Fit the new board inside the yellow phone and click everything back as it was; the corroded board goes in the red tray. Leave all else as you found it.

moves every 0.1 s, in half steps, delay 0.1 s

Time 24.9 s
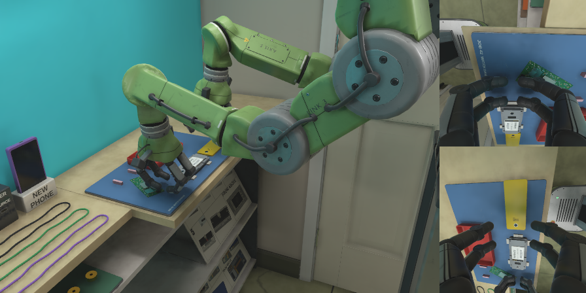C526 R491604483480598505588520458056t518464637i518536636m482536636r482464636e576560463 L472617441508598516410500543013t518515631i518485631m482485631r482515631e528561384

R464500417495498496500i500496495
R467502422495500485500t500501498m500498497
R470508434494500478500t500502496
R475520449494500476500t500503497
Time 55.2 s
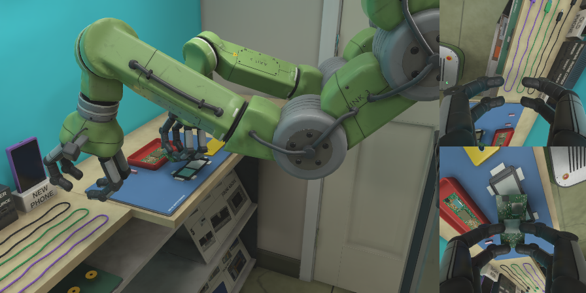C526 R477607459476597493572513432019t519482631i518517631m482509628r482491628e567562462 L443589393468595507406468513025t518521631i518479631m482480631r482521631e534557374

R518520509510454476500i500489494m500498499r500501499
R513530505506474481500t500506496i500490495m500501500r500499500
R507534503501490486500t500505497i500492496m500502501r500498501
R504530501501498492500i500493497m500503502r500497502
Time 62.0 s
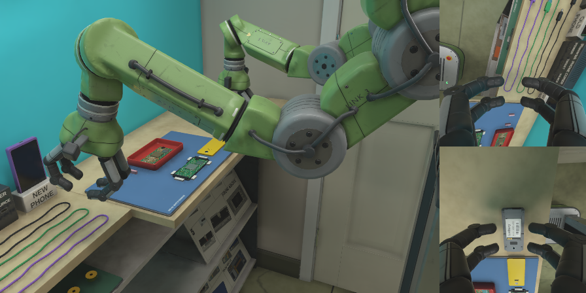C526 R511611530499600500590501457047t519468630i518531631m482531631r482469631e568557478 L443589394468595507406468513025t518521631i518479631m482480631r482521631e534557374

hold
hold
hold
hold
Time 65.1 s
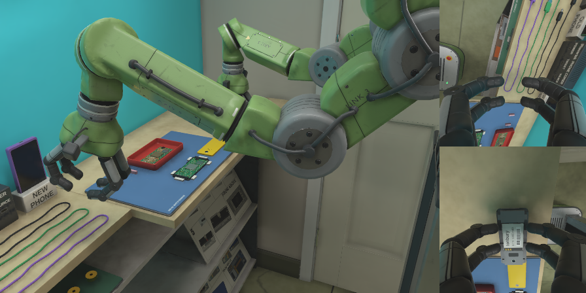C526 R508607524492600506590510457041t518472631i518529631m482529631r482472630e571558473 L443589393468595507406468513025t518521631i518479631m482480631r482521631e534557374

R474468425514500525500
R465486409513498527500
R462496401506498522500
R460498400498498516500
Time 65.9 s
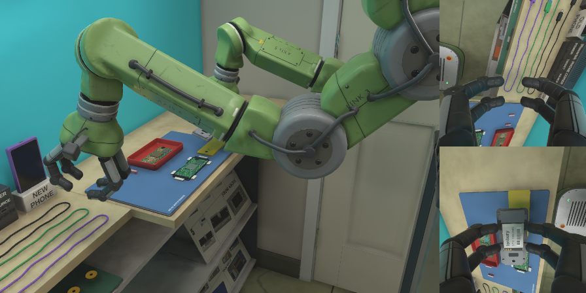C526 R491604483476597507587524458041t519472631i518529631m482529631r482472630e580562463 L443589393468595507406468513025t518521631i518479631m482480631r482521631e534557374

R457504403487500478500
R460512411488500470500
R471532437491500473500
R484550465496500479500
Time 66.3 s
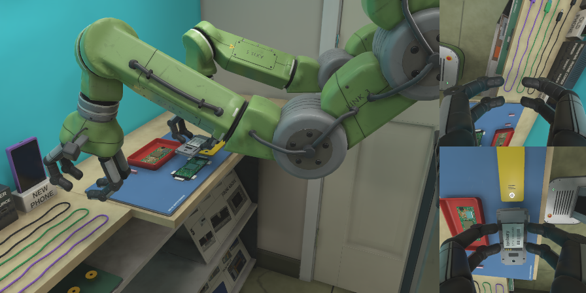C526 R484607468493600501590507457041t519472631i518529631m482529631r482472630e564559463 L443589393468595507406468513025t518521631i518479631m482480631r482521631e534557374

R496550488496500488500
R501534498498500495500
R504518500
hold
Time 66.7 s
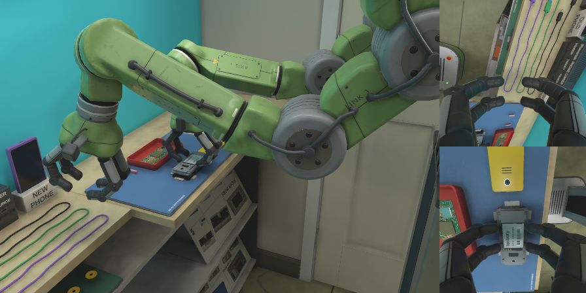C526 R484615466500600500590500457041t519472631i518529631m482529631r482472630e561560463 L443589393468595507406468513025t518521631i518479631m482480631r482521631e534557374

hold
hold
hold
R501502503500498500500
R501506503
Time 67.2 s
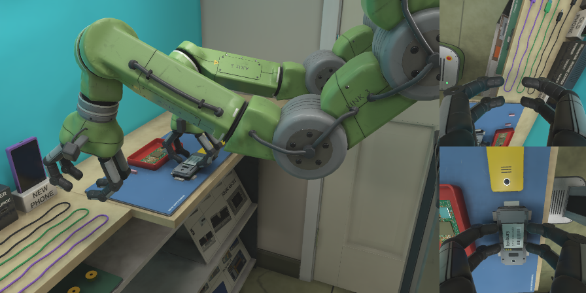C526 R484615466500600500590500457041t519472631i518529631m482529631r482472630e561560463 L443589393468595507406468513025t518521631i518479631m482480631r482521631e534557374

R502506501
R502504501t500508496i500487495m500487495r500513495
R502502501t500503499i500495499m500495499r500504499
Rt500499500i500501500m500501500r500499500
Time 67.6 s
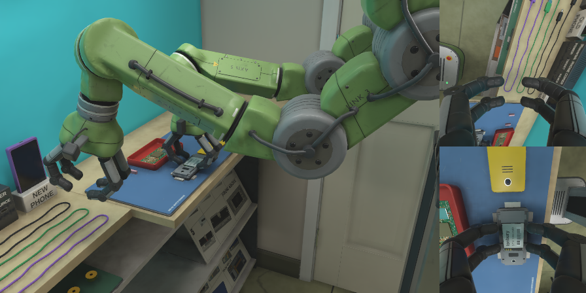C526 R484617466500600500591500457041t519471631i518529631m482529631r482472630e561560463 L443589393468595507406468513025t518521631i518479631m482480631r482521631e534557374

Rt500498500
Rt500497500i500503500m500503500r500498500
Rt500497500m500504500r500497500
Ri500503501m500504501r500497500
Rt500499501m500502501r500497501
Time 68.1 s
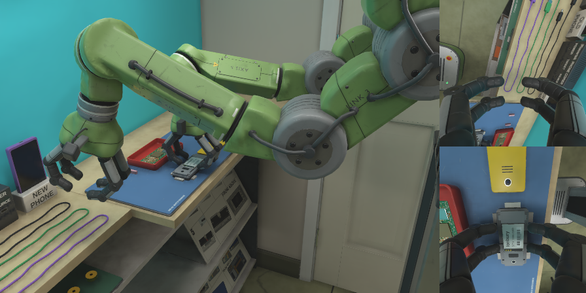C526 R484617467500600500590500457048t519468631i518532631m482533631r482469630e561560463 L443589393468595507406468513025t518521631i518479631m482480631r482521631e534557374

hold
R503496499
R503492499
R502486501
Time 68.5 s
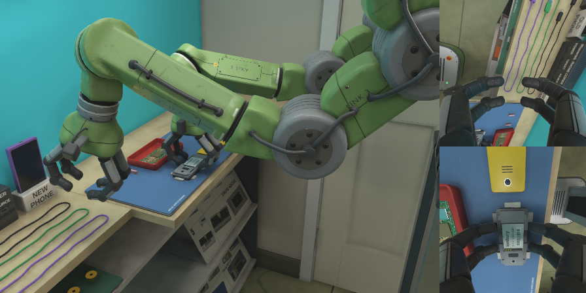C526 R484616466500600500590500457049t519468632i518532631m482533631r482468631e561560463 L443589393468595507406468513025t518521631i518479631m482480631r482521631e534557374

R502482501
R502486501
R502492501
hold
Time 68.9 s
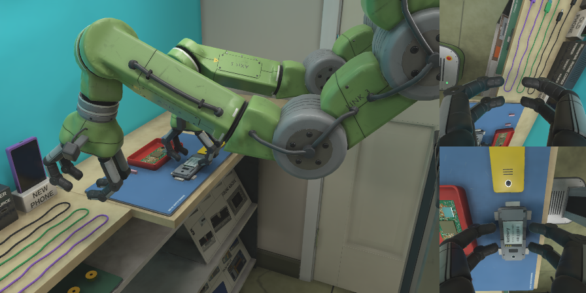C526 R484614467500600500591500457049t519468632i518532631m482533631r482468631e561559463 L443589393468595507406468513025t518521631i518479631m482480631r482521631e534557374

hold
Rt500503499i500497499m500497499r500503499
Rt500508499i500492499m500491499r500508499
Rt500511499i500489499m500488499r500512499
Rt500506500i500489500m500488500r500511500
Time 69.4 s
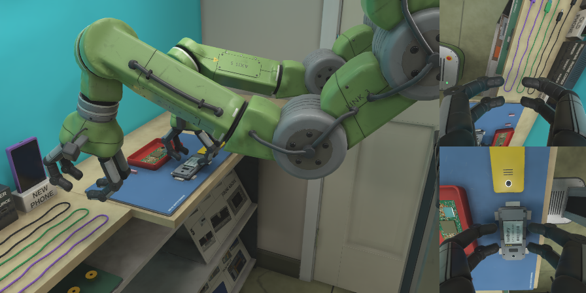C526 R484614467500600500590500457038t519473631i518528631m482528631r482473630e560559463 L443589393468595507406468513025t518521631i518479631m482480631r482521631e534557374

Rt500503500i500495500m500495500r500505500
Ri500496500m500496500r500504500
Rt500501500
Rt500503500
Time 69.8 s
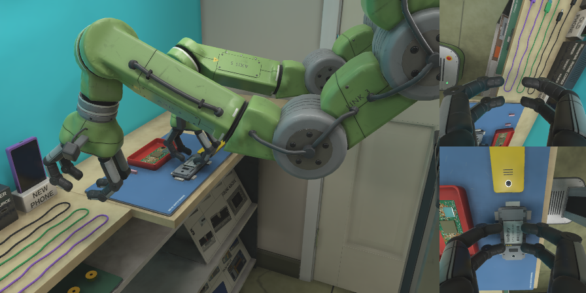C526 R484614467500600500590500457025t519478631i518519631m482519631r482481630e560559463 L443589393468595507406468513025t518521631i518479631m482480631r482521631e534557374

Rt500500499i500498499m500498499
Rt500504498i500493497m500493497r500507497
Rt500501500i500499500m500499500r500501500
Rt500505499i500495498m500495498r500505498
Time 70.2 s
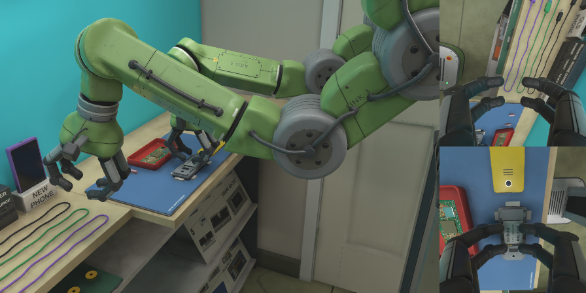C526 R484614467500600500590500457017t519481630i518515629m482514629r482485629e560559463 L443589393468595507406468513025t518521631i518479631m482480631r482521631e534557374

Rt500500501i500503502m500504502r500496502
Rt500500501
hold
R503500499
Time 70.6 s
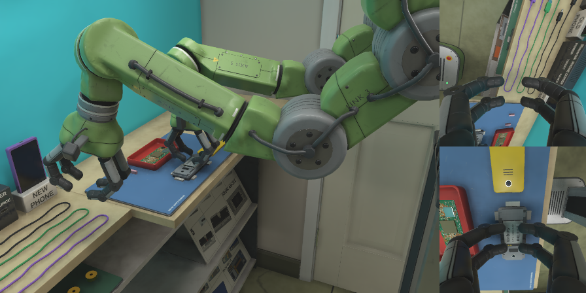C526 R484614467500600500590500457019t519482631i518517631m482518631r482482631e560559463 L443589393468595507406468513025t518521631i518479631m482480631r482521631e534557374

R503504499
R501510498
R501512498
R503512499
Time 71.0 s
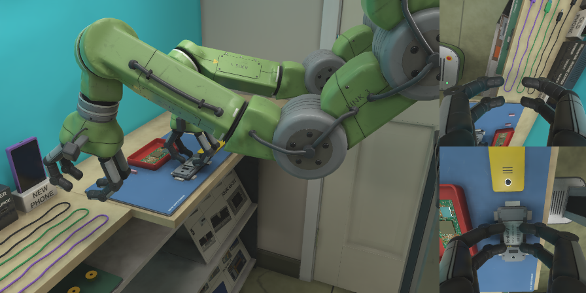C526 R484616466500600500590500457019t519482631i518517631m482518631r482482631e560560463 L443589393468595507406468513025t518521631i518479631m482480631r482521631e534557374

R504516500
R506522500
R508524501
R508526501i500501501r500500501
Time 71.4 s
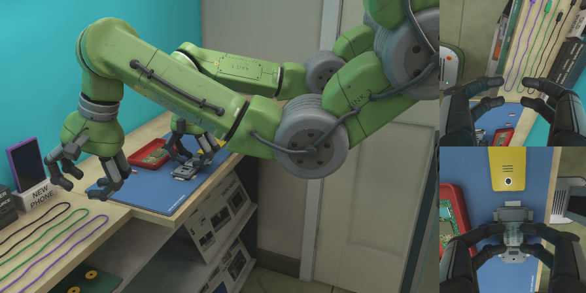C526 R483616466499600500590501457019t519482630i518518630m482518630r482482630e560560463 L444588393468595507406467513025t518521631i518479631m482480631r482521631e534557374

hold
R506522500i500501502
R506510500t499499502m500499502
R504498500t500501501i500499501m500498501r500502500
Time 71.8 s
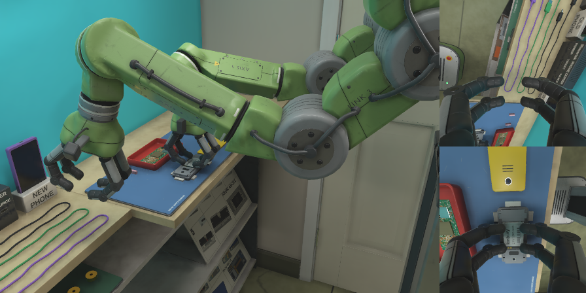C526 R484616466499600500590500457019t518482630i518517630m482518630r482482630e561560463 L443589393468595507406467513025t518521631i518479631m482480631r482521631e534557374

R503492499t500504499i500495498m500495498r500506498
R503488499t500505498i500493497m500493497r500508497
R502488501t500498501i500502501m500502501r500498501
R504492501m500504502
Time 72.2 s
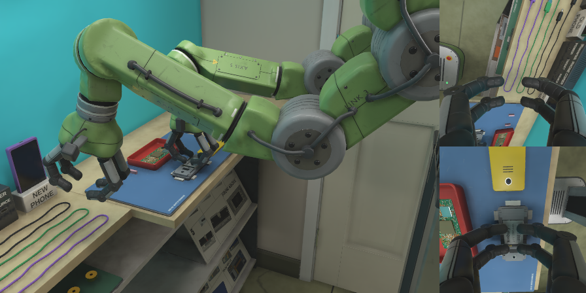C526 R483614466500600500591500457015t518484630i518515629m482515629r482486629e560560463 L443589393468595507406468513025t518521631i518479631m482480631r482521631e534557374

hold
R503498499t500499500
hold
hold
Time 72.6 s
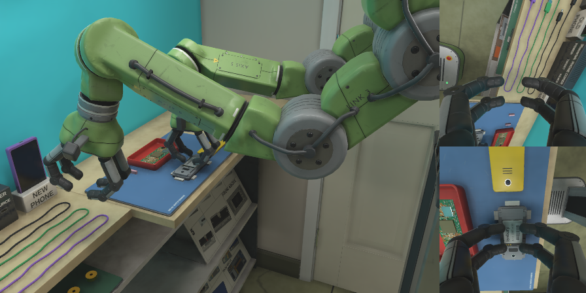C526 R484614466500600500590500457020t518482631i518518631m482518630r482482630e560560463 L443589393468595507406468513025t518521631i518479631m482480631r482521631e534557374

hold
hold
R502484501499502502500
R504466501500502504500
R507454509501500509500e519486501 Le500502500
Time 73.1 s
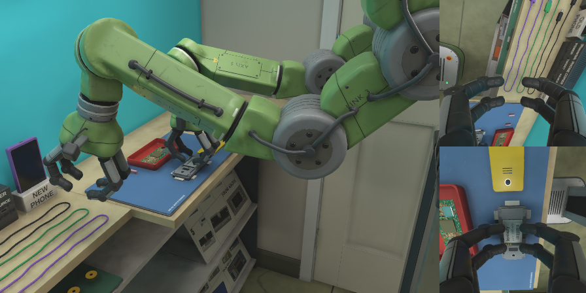C526 R484612466499600500590501457020t518482631i518518631m482518630r482482630e561559463 L443589393468595507406468513025t518521631i518479631m482480631r482521631e534557374

R513454520502498516500t500498500i500502500m500503500r500497500
R520468540503500520500t500492500i500508500m500508500r500492500
R530486559504500523500t500487500i500513500m500513500r500487500
R537494575507500516500
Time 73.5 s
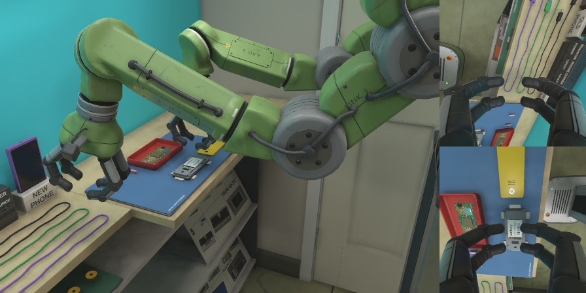C526 R486604472487599501589513457030t518477631i518523631m482523630r482477631e572559464 L443589393468595507406468513025t518521631i518479631m482480631r482521631e534557374

R538498582
R535500581503500493500
R529506574500500483500
R522516558496500477500
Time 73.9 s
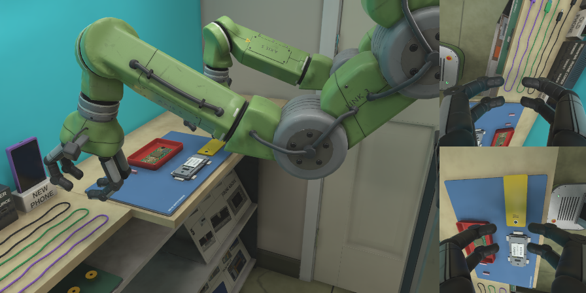C526 R494604491487599503590513458047t518468630i518531631m482531630r482469631e574559466 L443589393468595507406468513025t518521631i518479631m482480631r482521631e533557374

R517526543494500476500
R510532523496500483500
R506530507499500491500
R503516499
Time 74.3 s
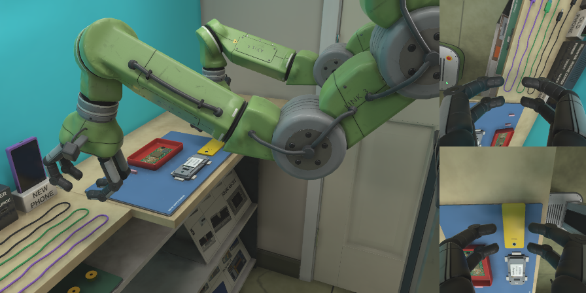C526 R497611497500600500591500458047t518468631i518531631m482531630r482469631e568558469 L443589393468595507406468513025t518521631i518479631m482480631r482521631e534557374

R503504497
R501500498500500500500
hold
hold
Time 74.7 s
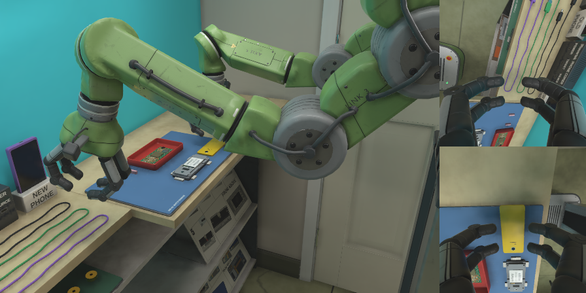C526 R497611497500600500591500458047t518468631i518531631m482531630r482469631e568558469 L443589393468595507406467513025t518521631i518479631m482480631r482521631e534557374

R502498501
hold
hold
R502510494e500514500 Le496508500
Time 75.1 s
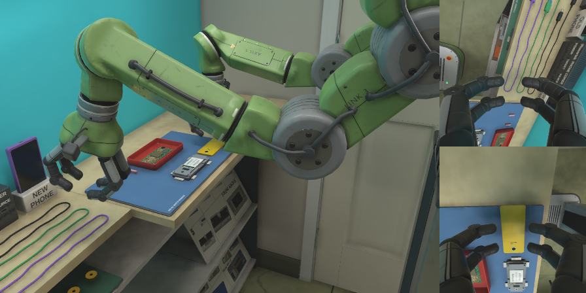C526 R497611497500600500591500458047t518468631i518531631m482531630r482469631e568558469 L443589393468595507406468513025t518521631i518479631m482480631r482521631e534557374

R499522491
R497526490500502500500
R496522494
R501522496
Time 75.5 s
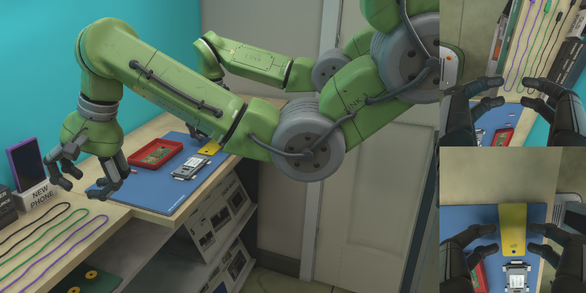C526 R496616496500600500590500457047t518468631i518531631m482531630r482469631e568561468 L443589393468595507406468513025t518521631i518479631m482480631r482521631e533558374

R503516499
hold
hold
hold
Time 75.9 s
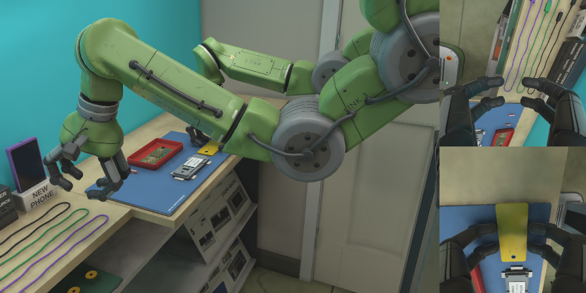C526 R496619495500600500590500457047t518468631i518531631m482531630r482469631e568562468 L443589393468595507406468513025t518521631i518479631m482480631r482521631e533558374

Rt500505500i500495500m500495500r500505500
Rt500510500
Rt500506500i500495500m500495500r500505500
Rt500500499i500499500m500499500r500505500
Rr500501500
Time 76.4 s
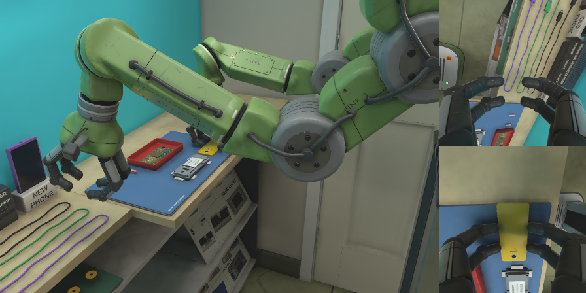C526 R496618495500600500590500457041t518472630i518529631m482529631r482473631e568561468 L443589393468595507406468513025t518521631i518479631m482480631r482521631e533558374

Rt500503498i500494498m500494498r500506498
Ri500493498m500493498
Rt500504499
Ri500492497m500492497r500507497
Rt500505498r500508497
Rt500506498i500491496m500491496r500509496
Ri500490496m500490496r500510496
hold
R503496499t500507497i500488495m500488495r500512495
R503486499
R500466500501500503500t500509497i500486495m500486495r500514495
R502448501502500505500
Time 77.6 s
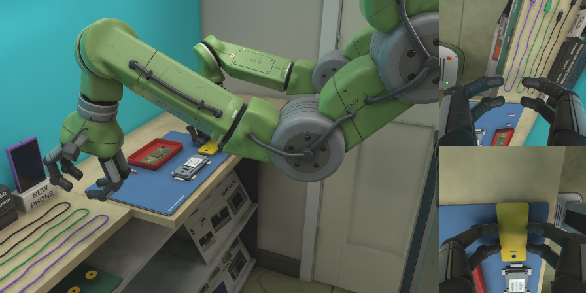C526 R496615495499600500590501457041t518472631i518529631m482529631r482473631e568561468 L443589393468595507406468513025t518521631i518479631m482480631r482521631e533558374

R499440491503500510500
R494446476505500515500
R487462456505500519500
R478482437504500523500
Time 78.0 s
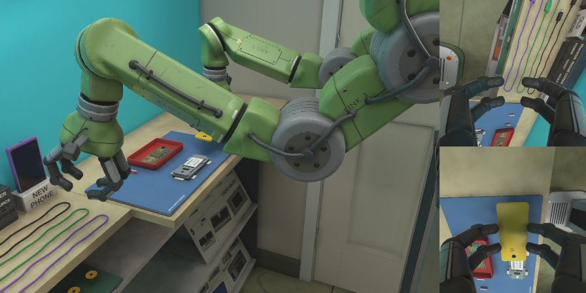C526 R494604491489599504589512457041t518472631i518529631m482529631r482473631e573560466 L443589393468595507406468513025t518521631i518479631m482480631r482521631e533558374

R468494423500498517500
R464498412497498507500
R463502414494500493500
R467506422493500480500
